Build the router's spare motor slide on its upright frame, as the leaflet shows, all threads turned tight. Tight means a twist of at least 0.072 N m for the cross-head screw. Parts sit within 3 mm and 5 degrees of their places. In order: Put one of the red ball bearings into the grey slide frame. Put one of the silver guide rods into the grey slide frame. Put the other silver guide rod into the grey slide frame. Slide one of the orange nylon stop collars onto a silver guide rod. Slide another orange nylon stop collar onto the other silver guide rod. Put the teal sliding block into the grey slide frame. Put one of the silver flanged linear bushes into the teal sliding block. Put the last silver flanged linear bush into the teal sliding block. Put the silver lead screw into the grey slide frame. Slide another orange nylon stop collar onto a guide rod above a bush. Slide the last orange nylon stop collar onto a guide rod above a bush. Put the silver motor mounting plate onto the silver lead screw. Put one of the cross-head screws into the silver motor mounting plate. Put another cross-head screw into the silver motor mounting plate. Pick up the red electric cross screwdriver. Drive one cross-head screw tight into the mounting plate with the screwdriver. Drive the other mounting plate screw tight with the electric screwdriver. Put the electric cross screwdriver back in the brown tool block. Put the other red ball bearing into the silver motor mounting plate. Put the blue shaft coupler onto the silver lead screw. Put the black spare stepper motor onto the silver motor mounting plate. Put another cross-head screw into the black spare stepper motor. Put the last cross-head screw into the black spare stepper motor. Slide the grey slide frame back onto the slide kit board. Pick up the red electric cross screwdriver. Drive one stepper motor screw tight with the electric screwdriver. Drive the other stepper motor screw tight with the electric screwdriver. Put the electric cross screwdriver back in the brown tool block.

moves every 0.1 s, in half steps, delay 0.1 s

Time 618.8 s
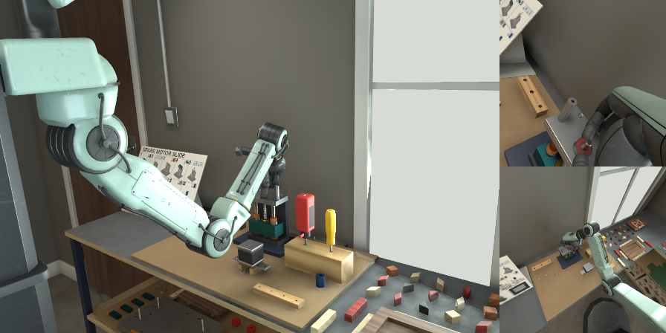C515 R506615583487599502517501599011t522535629i524576631m508555576r486551567e468610500

Rt500499500i500501500
Rt500498500i500501500
Rt500495501i500504500
Rt500495501i500505500
Rt500496500
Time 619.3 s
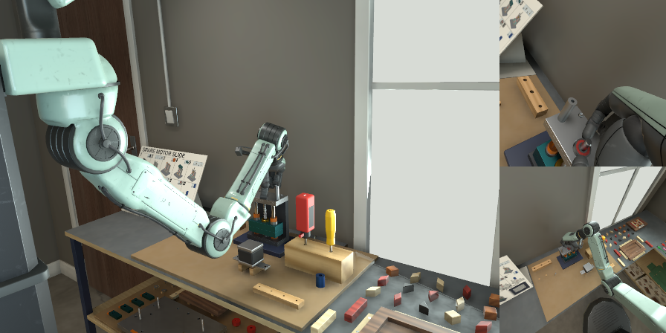C515 R506615584487599502517501599017t522531629i524580631m508555576r486551567e468610500

Ri500501500
Ri500499500
Rt500501500i499500500m500498514r500497512
Rt501501499i500499499r500497513
Rt501504499i500497499m500499508r500499508
Rt501502500i500501500m500500503r500500503
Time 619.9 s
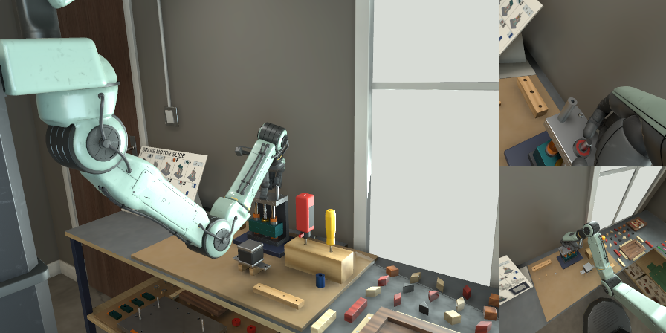C515 R506615583487599502517501599017t522530629i523581630m508552587r486548577e468610500

R500496500t500499500i499504500m500500501
R500490500
R498474494500506500500
R494450485503516500500
R489446468504526499500
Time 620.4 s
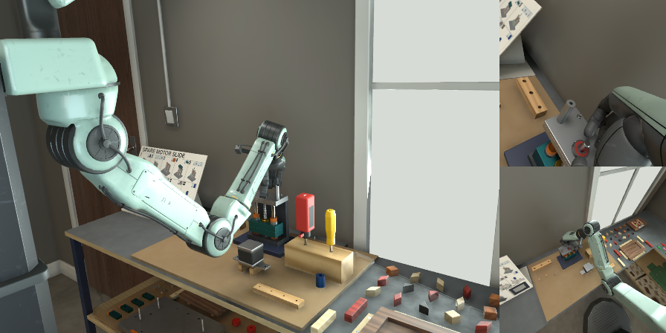C515 R506611583487599502520500598019t522530628i523584630m508552590r486548580e468609501

R484464449503534498500
R484488439502538499500
R488504438502538499500
R492516440502536499500
R495524444500536500500
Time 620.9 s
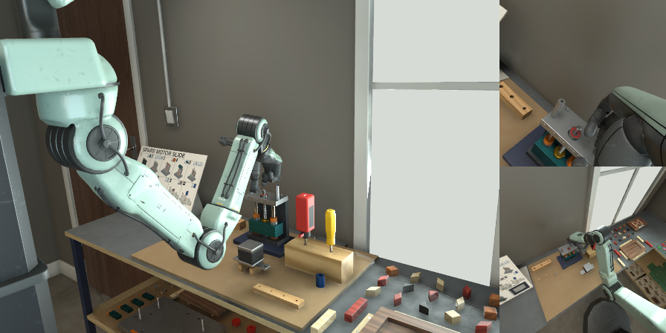C515 R503605568491599510552495586019t522530628i523584630m508552590r486548580e460618493

R499528446500538500500
R502530446500538500500
R503534445499538498500
R508538444499538498500
R511540442500538500500
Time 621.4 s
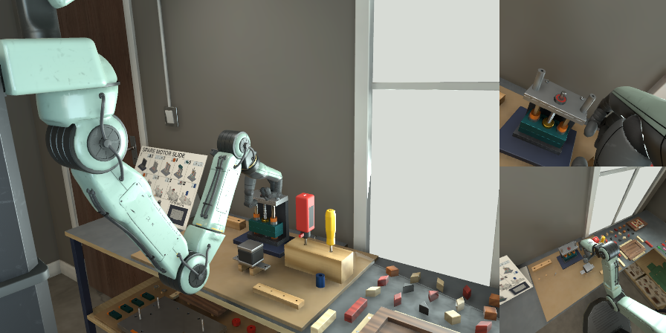C515 R503612555496599514576494564019t522530628i523584630m508552590r486548580e452626484

R511540439500538500500
R513542438498538501500
R517544439498538501500
R525544441500538500500
R532544443500536500500
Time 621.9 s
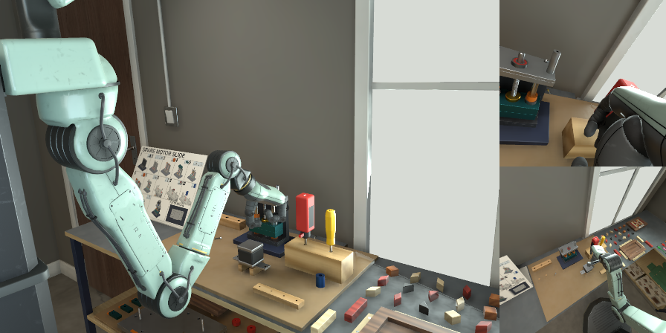C515 R507624537501599516595495529019t522530628i523584630m508552590r486548580e440633469

R544544446498538501500
R560544450500538503500
R572546453501538504500
R578548453501538502500
R579546455501536502500
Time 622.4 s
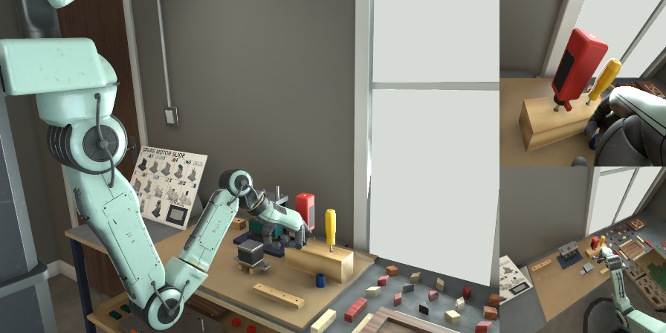C515 R521635524503599516600497497019t522530628i523584630m508552590r486548580e440634465

R576542458501534502500
R563534464501530502500
R545524476502522499500
R526514488502512499500
R509504496
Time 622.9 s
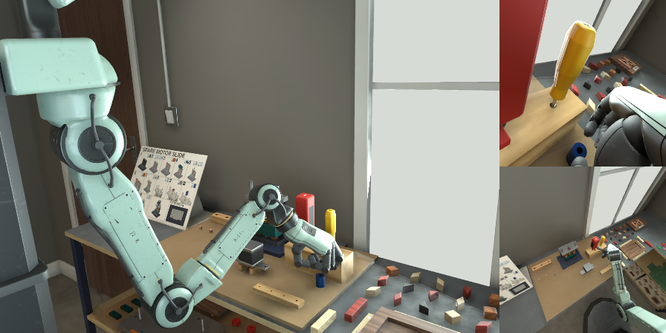C515 R539646513505598517595500468019t522530628i523584630m508552590r486548580e446633465

R502500499
R500500500499500498500
hold
hold
R497512500
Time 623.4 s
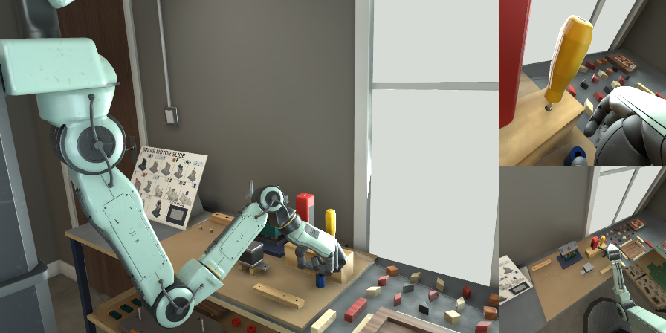C515 R541646513506598517594500467019t522530628i523584630m508552590r486548580e446633465

R496524501
R497526500
R497522500
R499520498
R500516500
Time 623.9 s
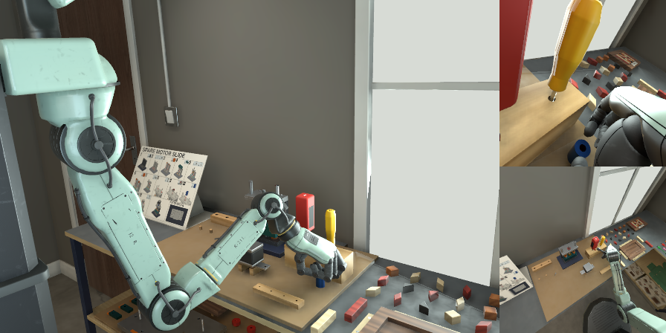C515 R540651513506598517594500467019t522530628i523584630m508552590r486548580e444633464

R500508500
hold
R500500500
hold
Rt500501500i500499500
Rt500504500i501496500
hold
Rt500504500i500496500
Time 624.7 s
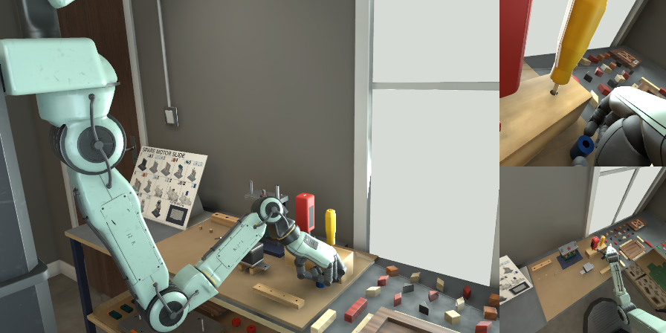C515 R540654513506598517594500467016t522532628i523581630m508552590r486548580e443634463

Ri500496500
Ri500496500
Rt500502500i501496500
Rt500503500i500501500
Rt500500499i500499500
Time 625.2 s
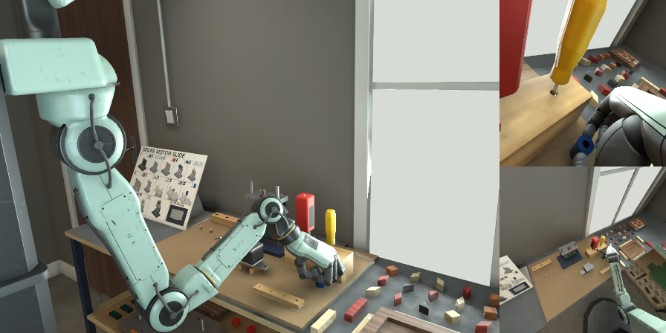C515 R540654513506598517594500467010t522535628i524577630m508552590r486548580e443634463

Rt500502498i500496498m500500497r500501497
Rt500504498i501492497m500500496r500500496
Rt501505498m500500496
Rt501506499i501493498m500500496r500500497
Rt501507498m500500496r500500497
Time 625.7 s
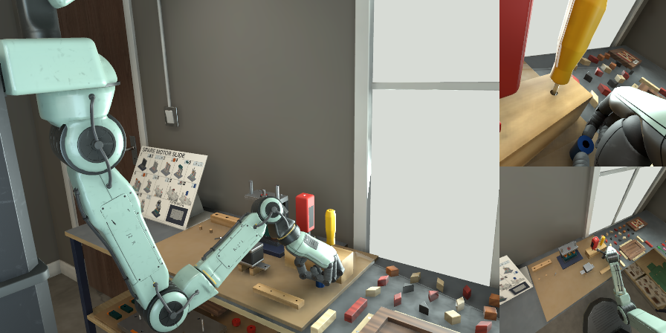C515 R540654513506598517594500467008t522536628i524575630m508552586r487548576e443634463

Rm500500496r500500497
Rm500500496r500501497
Ri501493497m500500496r500501497
hold
R500496500m500501497r500501497
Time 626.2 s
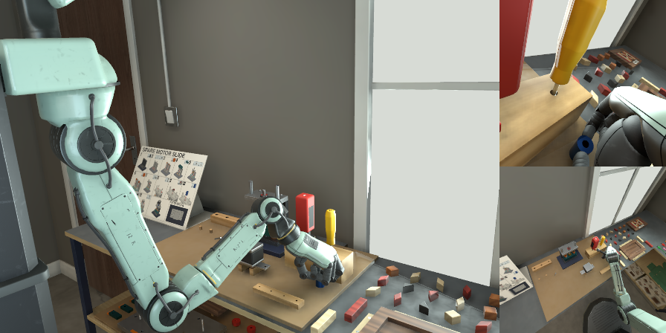C515 R540654513506598517594500467008t522536628i524575630m508552578r486549571e443634463

R498488501
R486474508500492500500
R471462517500480500500m500501499r500502499
R457456525499470498500
R447454533499466498500
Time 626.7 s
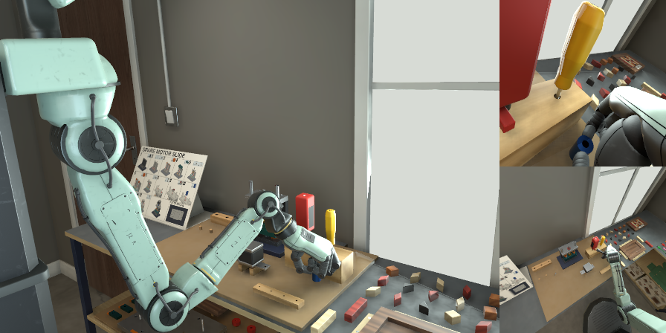C515 R537648515505598517596499473008t522536628i524575630m508554576r486551568e442634463

R444456535500464500500
R444456535500462500500
R445456534500462500500
R445454534500462500500
R449454536500462500500
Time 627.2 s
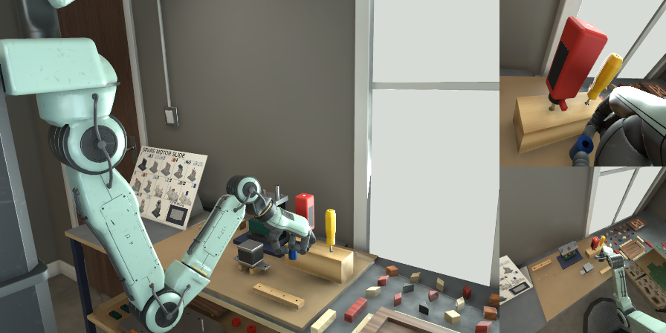C515 R520635525501598517599497511009t522536628i524575630m508554576r486552568e439634464

R456454541501462502500
R465454547501462502500
R473454551501462502500
R481454555501462502500
R488454560501462502500
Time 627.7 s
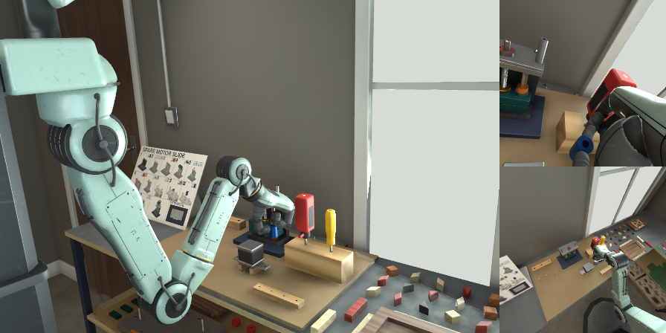C515 R510623536496598517590497543009t522536628i524575630m508554576r486552568e444632469

R493454563503462500500
R496454564502464499500
R494454562500464500500
R496458564501462502500
R497464565501462502500
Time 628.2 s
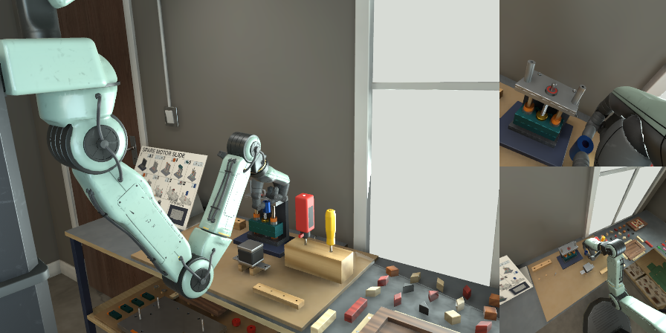C515 R506609554490599514567496574009t522536628i524575630m508554576r486552568e460622485

R500468566501464502500
R501474567500464503500
R502480569500462503500
R503484570498464501500
R504488568498466501500
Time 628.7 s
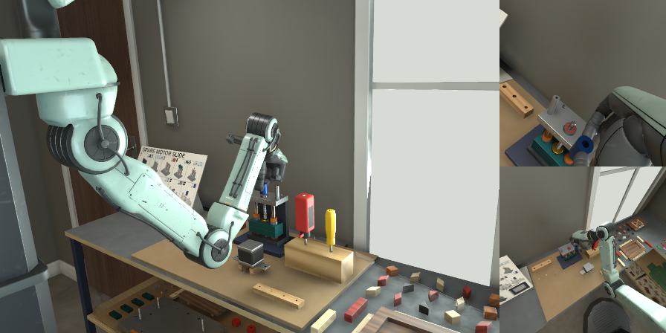C515 R506603571485598508539498592009t522536628i524575630m508554576r486552568e468612496

R502498556498472501500
R502508539500480500500
R501510522503490500500
R502508506503496500500
R502506499
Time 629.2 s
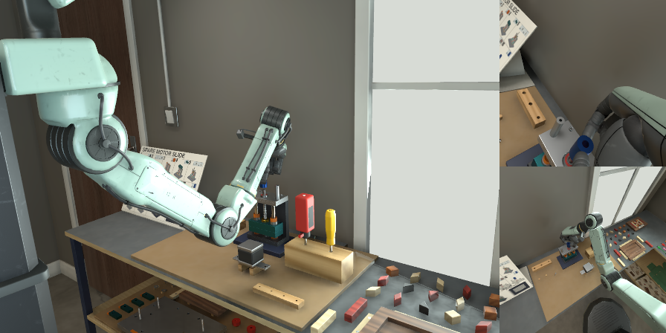C515 R506603584483598503517500599009t522536628i524575630m508554576r486552568e473604504

hold
hold
R500500500500502500500
hold
hold
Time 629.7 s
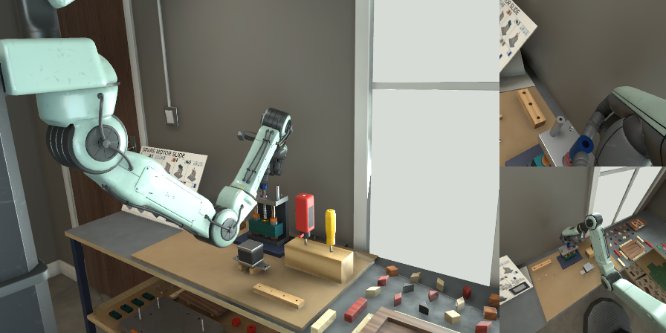C515 R506603584483598503517500599009t522536628i524575630m508554576r486552568e472604503

R500502500502500499500
R499506498
R500508497503500500500
R502506499
R500506500
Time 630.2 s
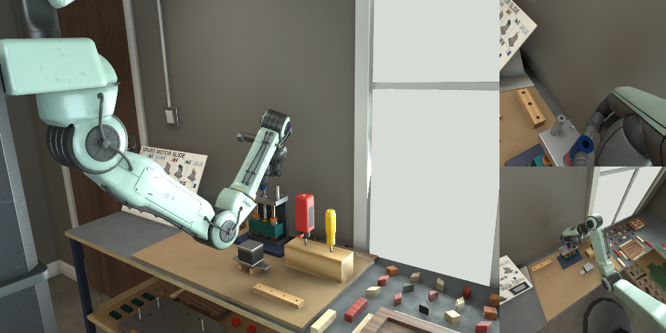C515 R506604583483598505517498599009t522536628i524575630m508554576r486552568e472605502

R498506501
hold
hold
hold
R502504499
R502510499
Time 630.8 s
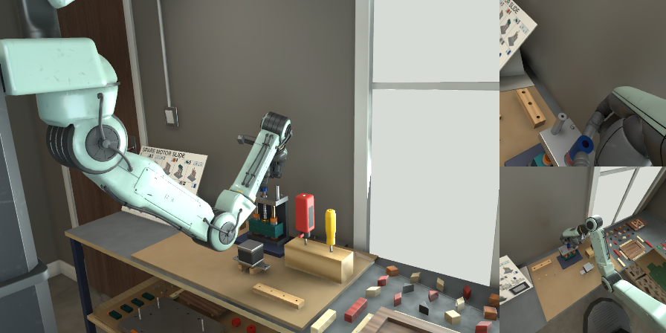C515 R506606584483598505517498599009t522536628i524575630m508554576r486552568e471606502

R500514500
R500512500
R499508498
hold
hold
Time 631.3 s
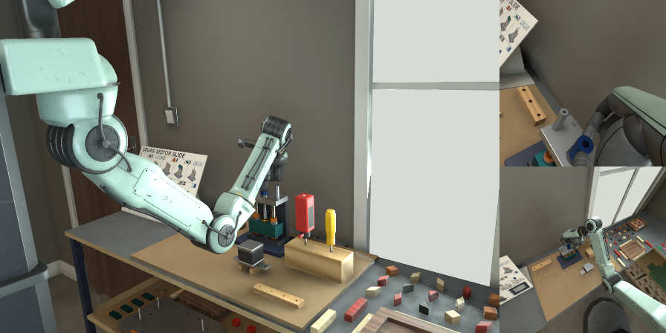C515 R506608583483598505517498599009t522536628i524575630m508554576r486552568e471607501

R500500500
Rt501505499i501495498
Rt500502499i500498499
Rt500499500i500501500
hold
Rt500499500
Rt500499500i500501500
Rt500496500i500503500
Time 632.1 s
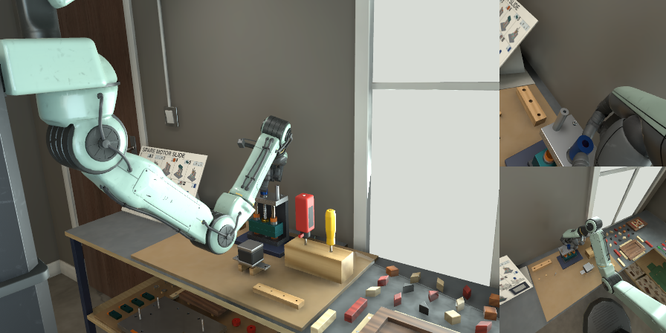C515 R506608583483598505517498599011t522535628i524577631m508554576r486552568e471607501

Rt500496500
Ri499503500m500499502r500499502
Rt500501500m500499507r500498506
Rr500499506
Rm500500507r500499506
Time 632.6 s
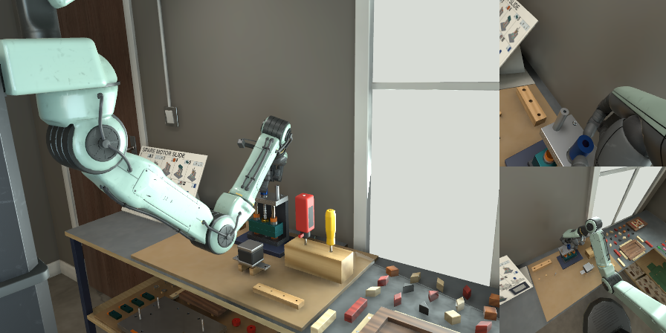C515 R506608583483598505517498599016t522532628i523581631m508553580r486550572e471607501

Rt500500501m500500507r500499505
Rm500499506r500498505
hold
hold
R500494500
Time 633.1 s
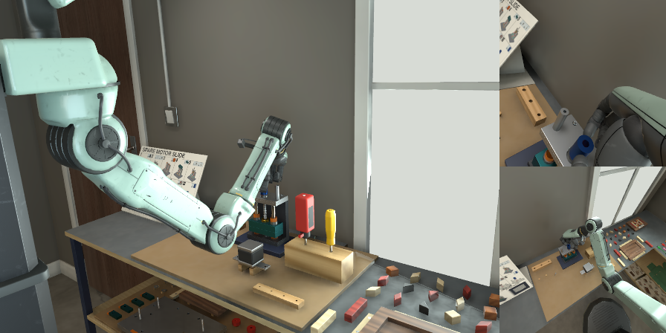C515 R506608583483598505517498599015t522532629i523581631m508552589r487548579e471607501

R500488500
R496478495
R490470487499504498500
R481474469499510496500
R474484452499514496500
